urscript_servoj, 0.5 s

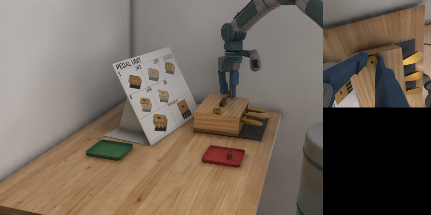R joints -46 58 66 -2 56 -107, 523 494 95, 1 -3 -100, -45 -90 2, 24. Torso joints 253. Base. Camera -1160 123 561, 89 35 -30, 38 -93 2
servoj([-0.7973, 1.0057, 1.1603, -0.0337, 0.9822, -1.8643])
rq_move(186)
set_torso([0.253])
set_base([0.000, 0.000, 0.0000])

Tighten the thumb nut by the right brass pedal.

servoj([-0.8134, 1.0181, 1.1363, -0.0192, 0.9942, -0.6689])
rq_move(197)
set_base([0.000, 0.000, 0.0002])
